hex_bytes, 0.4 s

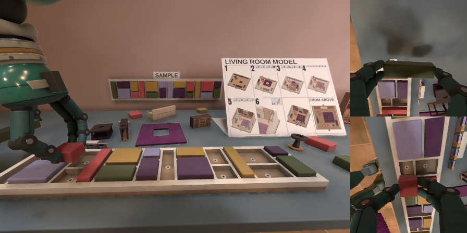R -211 135 207, 16 99 1, 1 -1 100, 30, tips 0 -24 145, 12 23 146, -12 23 146. L -405 124 282, 0 100 1, 0 -1 100, 95, tips 0 58 146, 12 -54 147, -12 -54 147. Base. Camera 229, 0 33 94, 100 0 0

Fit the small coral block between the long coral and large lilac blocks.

8CD7E88C47F47DF766E0E8008008008008008008008008008008008008008008005D6800800800800800800800800800800800800
